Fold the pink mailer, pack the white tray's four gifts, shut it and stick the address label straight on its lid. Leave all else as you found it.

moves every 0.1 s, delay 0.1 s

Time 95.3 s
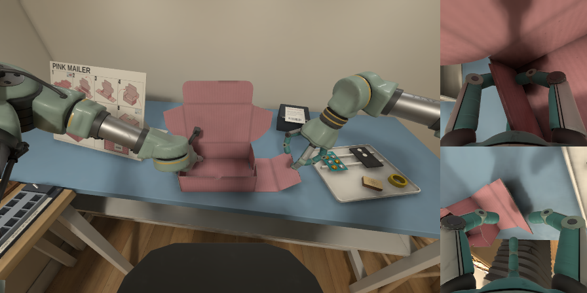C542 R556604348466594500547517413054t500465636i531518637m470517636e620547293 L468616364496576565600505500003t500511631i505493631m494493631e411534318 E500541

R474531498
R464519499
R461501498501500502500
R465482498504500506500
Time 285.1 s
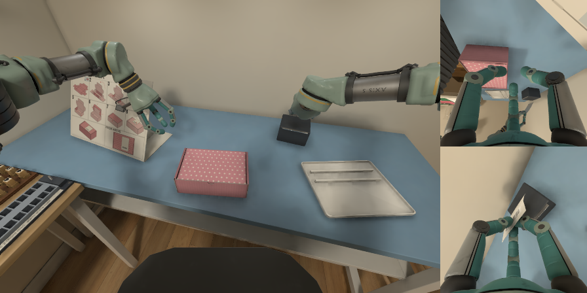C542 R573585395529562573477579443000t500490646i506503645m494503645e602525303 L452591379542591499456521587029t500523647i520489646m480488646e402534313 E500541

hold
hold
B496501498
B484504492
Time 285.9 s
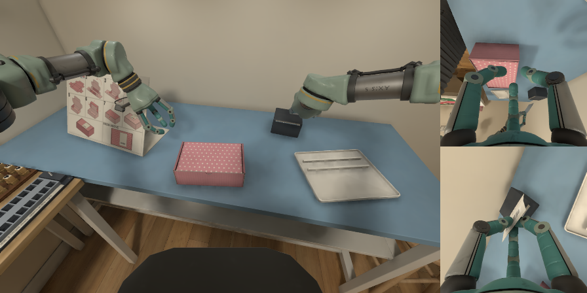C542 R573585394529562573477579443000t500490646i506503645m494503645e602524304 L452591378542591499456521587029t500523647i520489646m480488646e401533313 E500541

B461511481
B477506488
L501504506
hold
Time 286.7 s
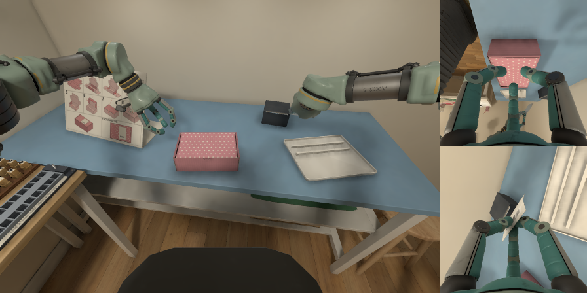C542 R573585395529562573477579442000t500491646i506503645m494503645e602525302 L452591379542591499456521587029t500523647i520489646m480488646e402534312 E500541

hold
hold
hold
hold
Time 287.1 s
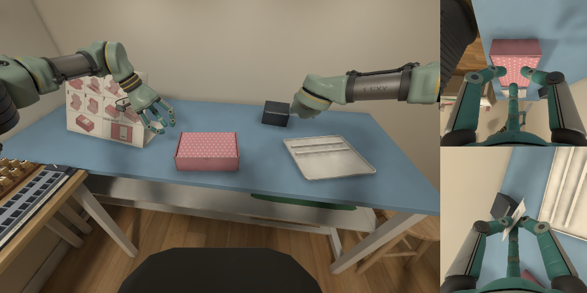C542 R573585395529562573477579443000t500491646i506503645m494503645e602525303 L452591379542591499456521587029t500523647i520489646m480488646e402534313 E500541

hold
hold
R480499494500497500500 L505499500
R460501490500495500500 L509500503
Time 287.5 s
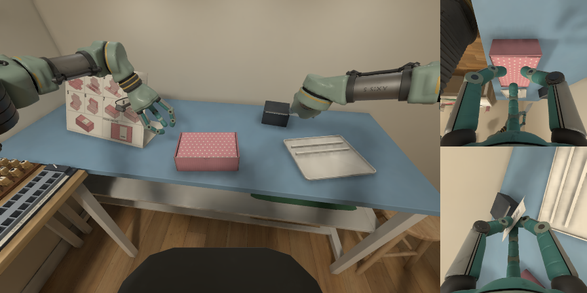C542 R573585395529562573477579443000t500491646i506503645m494503645e602525303 L452591379542591499456521587029t500523647i520489646m480488646e402534313 E500541

R442501486500492500500 L513500505
R437501485500492500500e468495517 L513500506
R437500485500492500500e466494516 L514500505
R437501485500492500500e464495516 L514500505
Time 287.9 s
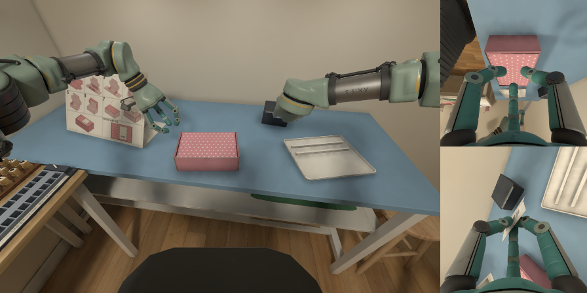C542 R555585391523562575482579441000t500491646i506503645m494503645e596524306 L456591381542591499456521587029t500523647i520489646m480488646e405534314 E500541

R438501484500492500500e463497516 L514500505
R438501484500492500500e462500516 L514500505
R438501484500492500500e461499514 L514499504
R438501485500491500500e460500513 L513499504
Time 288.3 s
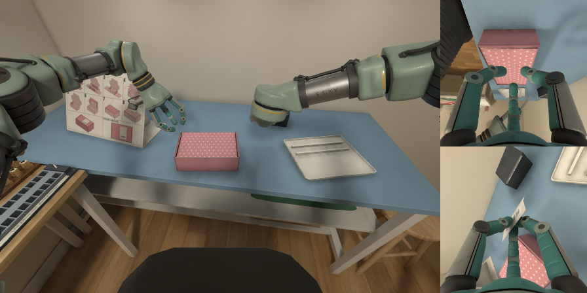C542 R534586387516562577488579440000t500491646i506503645m494503645e584521311 L461592383542591499456521587029t500523647i520489646m480488646e410535317 E500541

R438501485500491500500 L512499504
R438501485500492501500 L510499503
R439501485500492500500 L510500503
R440501485500492500500 L509500502
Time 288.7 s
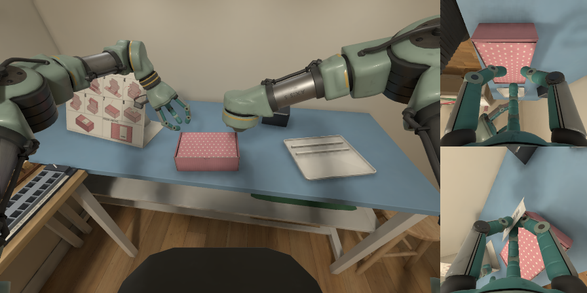C542 R513587382508562578494579439000t500491646i506503645m494503645e570520315 L465592385542591499456521587029t500523647i520489646m480488646e415535319 E500541

R445500486500492500500 L508500502
R454500488500494501500 L508499502
R471500492500496501500
R486500495
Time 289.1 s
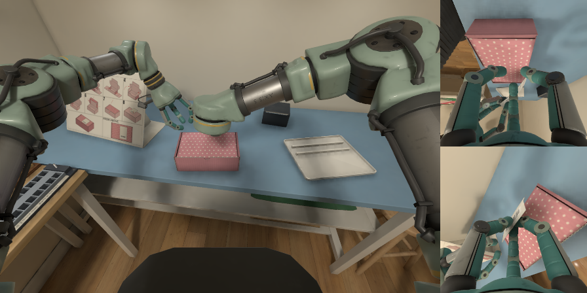C542 R494587379502562579499579438000t500491646i506503645m494503645e557522318 L468592386542591499456521587029t500523647i520489646m480488646e418536320 E500541

hold
hold
hold
hold
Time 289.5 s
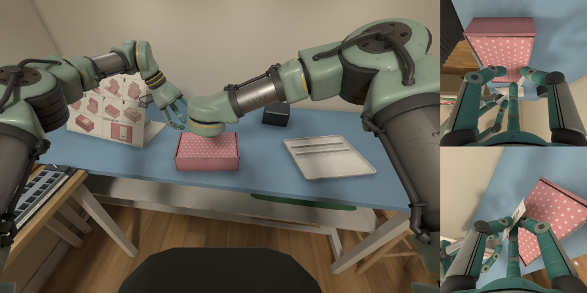C542 R492588378501562579499579438000t500491646i506503645m494503645e555522318 L468592387542591499456521587029t500523647i520489646m480488646e419536320 E500541

hold
hold
R502498499 L501498497
R503498499
Re499499500
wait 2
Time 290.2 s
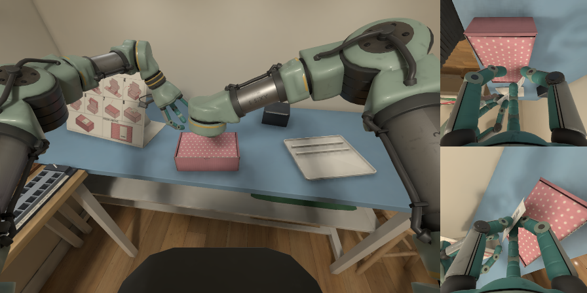C542 R493588378501562579499579438000t500491646i506503645m494503645e555522318 L468592386542591499456521587029t500523647i520489646m480488646e419536320 E500541

R500499499 L501499498
hold
R501503498
R501509496
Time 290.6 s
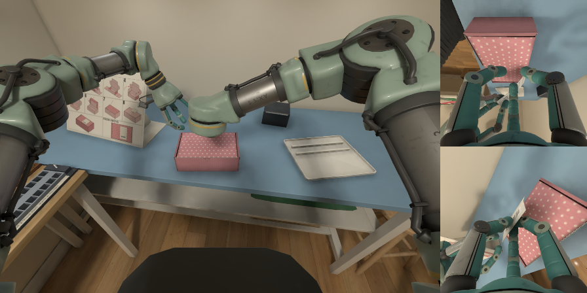C542 R493588378501562579499579438000t500491646i506503645m494503645e555521318 L468592386542591499456521587029t500523647i520489646m480488646e419536320 E500541

R502516493
R501519491
R501519489 L507500498
R501518487 L517502499500499500500
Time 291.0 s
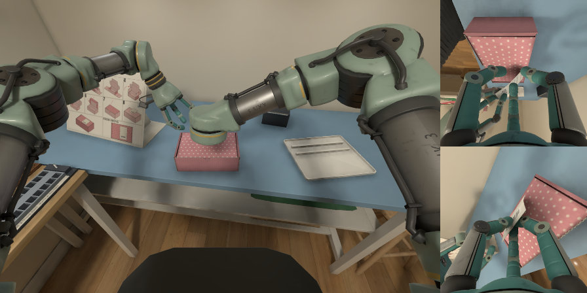C542 R493593376500562579499579438000t500491646i506503645m494503645e554524319 L468592386542591499456521587029t500523647i520489646m480488646e419536320 E500541

R501517486 L527504499
R502517486 L533505500
R502517487 L535505501
R501519488 L535505501
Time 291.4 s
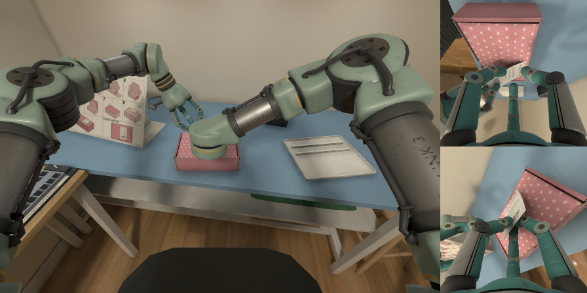C542 R493599372501562579499579438000t500491646i506503645m494503645e553527320 L476594387542591499455521587029t500523647i520489646m480488646e423537321 E500541

R500519489 L533506501
R500520490 L532508500
R500516492 L530512499
L527518499
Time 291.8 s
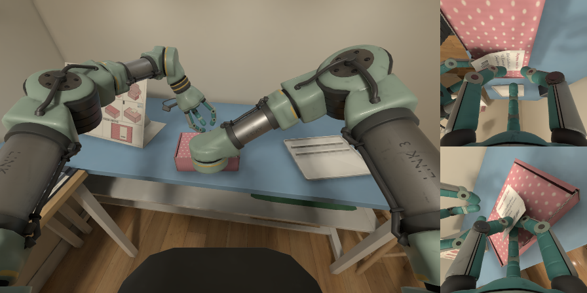C542 R493606369501562579499579438000t500491646i506503645m494503645e551531321 L487596388542591499455521587029t500523647i520489646m480488646e431539323 E500541

R501503498 L521522498
L514524498
L508521498
L503518498
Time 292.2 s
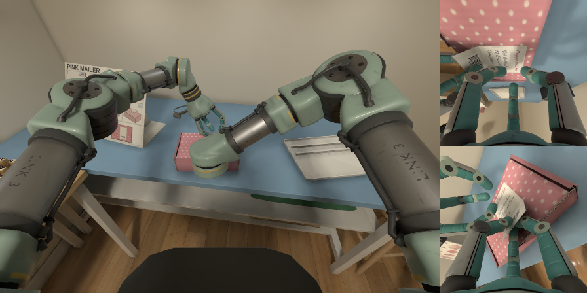C542 R493608368500562579499579438000t500491646i506503645m494503645e551533321 L494604388542591499455521587029t500523647i520489646m480488646e437544324 E500541

L501512498
hold
hold
Lt500503501
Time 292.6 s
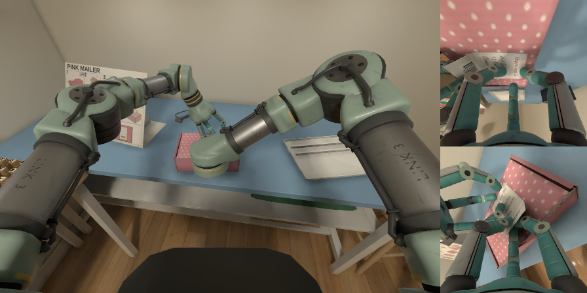C542 R493608368501562579499579438000t500491646i506503645m494503645e551533321 L495608388542591500455521587028t500520646i520489646m480488646e438547325 E500541

hold
Lt500504501
Rt500505497i493496496m507496496 Lt500505502
Rt500502499i498499499m502499499
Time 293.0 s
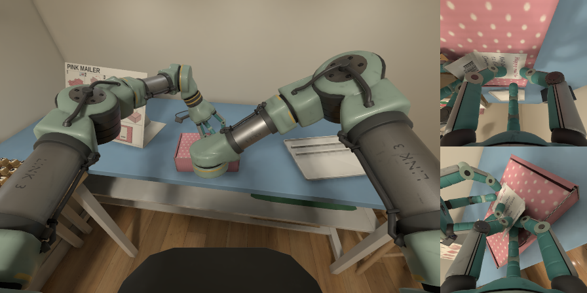C542 R493608368500562578499578438000t500491646i506503645m494503645e551533322 L495608388542591500455521587028t500521645i519489646m480488646e438547325 E500541

Rt500499500i501500500m499500500 Lt500506502
Rt500498500i502501500m498501500
Rt500497500i503502500m497502500 Li501499501
Rt500497500i503502500 Lt500507503
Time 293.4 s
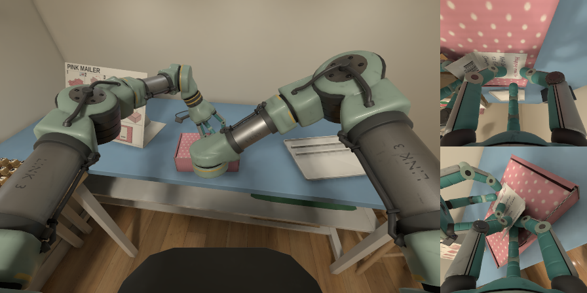C542 R493608369500562579499579438003t500489646i507504646m492504645e551533322 L495608388542591500455521587028t500521646i519489646m480488646e438547325 E500541

Rt500499500i503501500m498501500
Ri504501500 Li502499501
Lt500508503
hold
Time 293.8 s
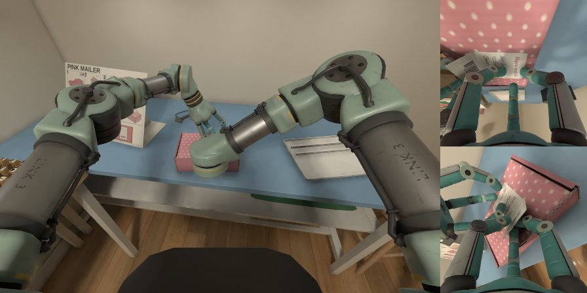C542 R493608369500562579499579438007t500487646i508506645m491506645e551533322 L495607388542591500455521587029t500521646i520488647m480488646e438547325 E500541

Ri504500501
Lt500509503
R501498497i503500501
R500498492t500499500i501501501m498501500 Li501500500
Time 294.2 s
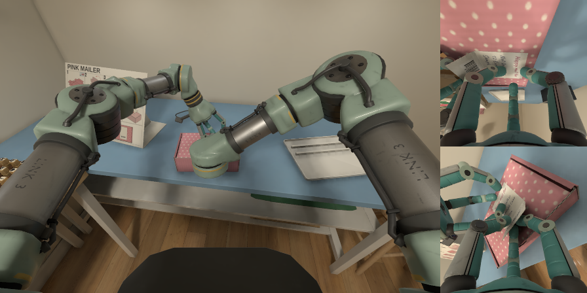C542 R493608369501562579499579438009t500487646i511506645m490506645e551533322 L495607388542591500455521587030t500522646i520488647m480488646e438547325 E500541

R500497485i501501501m498501501 Lt500509503i500500499
R500497476t500498501i501501501m498501501e493491497
R502494469m498501501e493487496
R507488465t500499500
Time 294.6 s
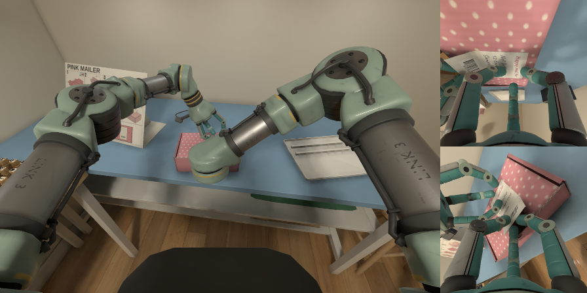C542 R493608363500562579499579438012t500485647i512507646m488507646e550531321 L495607388542591500455521587030t500522646i520488646m480488646e438546325 E500541

R511482466500500499500 Lt500509503
R510484476
R506490487 Lt500509502
R502497496500500500500
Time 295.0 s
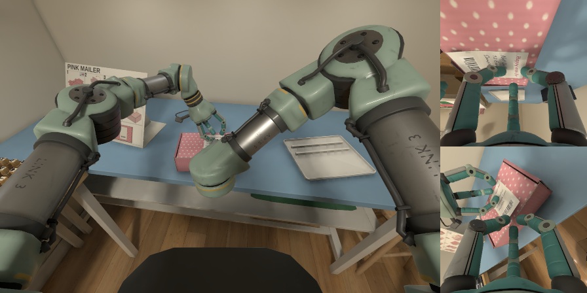C542 R495603353501562579500579438013t500485646i513507646m487507646e549524319 L495607388542591500455521587030t500523647i520488646m480488646e438547325 E500541

Lt500509502
R500499500 Lt500509503
hold
hold
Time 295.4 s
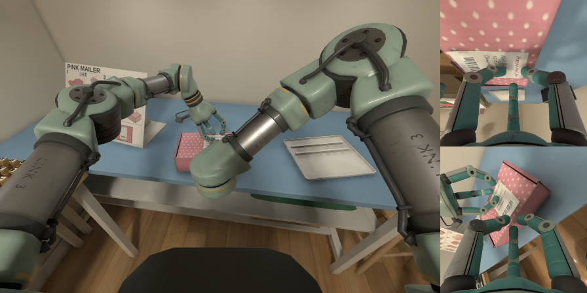C542 R496603353501562579499579438013t500485646i513507646m487507647e549524319 L495607388542591500455521587030t500523646i520488646m480488646e438547325 E500541

hold
R499499500
hold
hold
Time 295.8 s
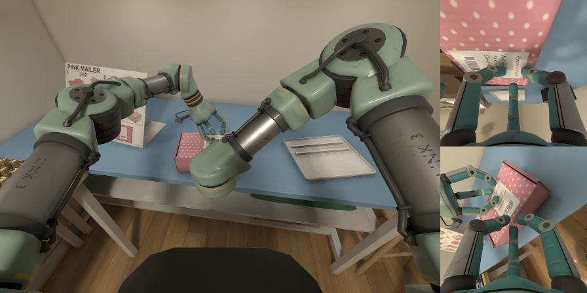C542 R495603353501562579499579438013t500485646i513507646m487507647e549524319 L495607388542591500455521587030t500523646i520488646m480488646e438547325 E500541

hold
hold
R522493497496499499500 L499494496500501501500t500501501i498501500m501501500
R543487495493497498500 L499486494500503503500t500495498i493504497m507504497
R562482494490497497500 L499482490501508507500t500489496i488507494m512507494
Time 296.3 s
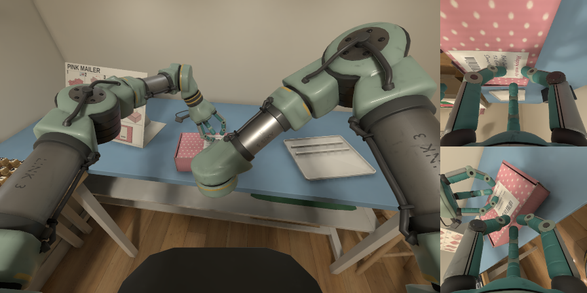C542 R498602353501563578500578437013t500485646i513507646m487507647e551524319 L495607388542591500456521587030t500524647i519489646m481489646e438546325 E500541

R566481492489496497500e581482479 L501483487503512510500t500488495i488507494m512507494
R567481492489496497500 L500489486504516513500t500504502i505497503m494497503
R566481492489496497500 L499494486504517514500
R565482492489496497500 L499497487503518515500m491495505
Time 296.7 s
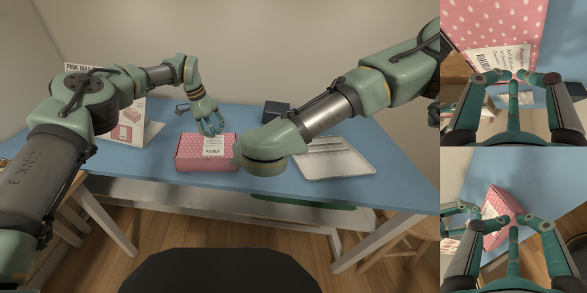C542 R520596350499572569506569428013t500485646i513507646m487507647e576517312 L494602384531595498466513593016t500517645i513493644m487493644e439540324 E500541

R565482493489497496500e571493457 L499498487503517515500
R564482493489497496500e565494453 L499499487504517515500
R564481493489497496500 L498499485504517514500
R563481493489496497500e558508451 L498501481504517514500
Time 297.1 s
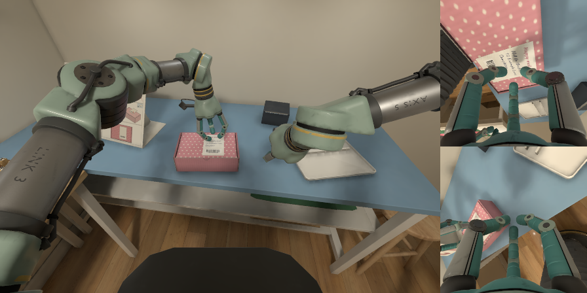C542 R541591347500580560512559420013t500485646i513507646m487507647e601514298 L493602380514599497484505599028t500522647i519489646m481489647e445536323 E500541

R560482493490496497500e550512455 L498504478503515513500
R543487495493497498500e532511470 L498511479502511509500
R522493496e515505485 L499516482
Re502502498 L498518489
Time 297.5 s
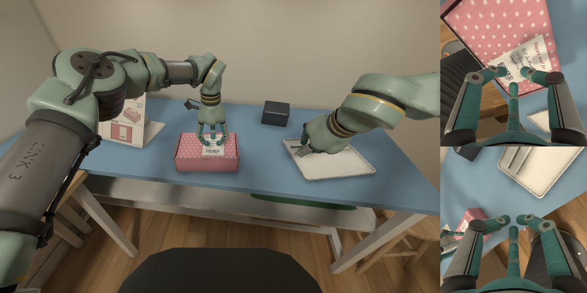C542 R560586345499586551516550415013t500485646i513507646m487507647e618517282 L492604374500600500500500600028t500522647i519489646m481489647e446532323 E500541

L497516494
L498510497
R500498499
hold
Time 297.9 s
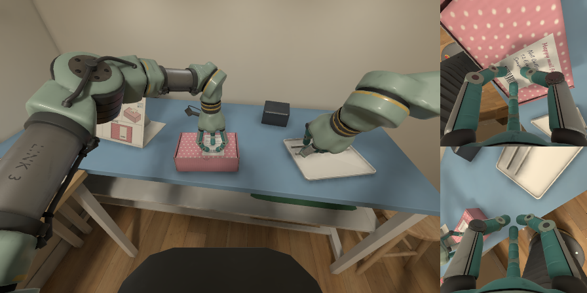C542 R561586345500586550517550415013t500485646i513507646m487507647e619517281 L492609373500600500501500600028t500522646i519489646m481489647e444533323 E500541

hold
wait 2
Lm499499500
L500501498t500505500i504498500m495497500
L500491498t500515500i512493500m486492499
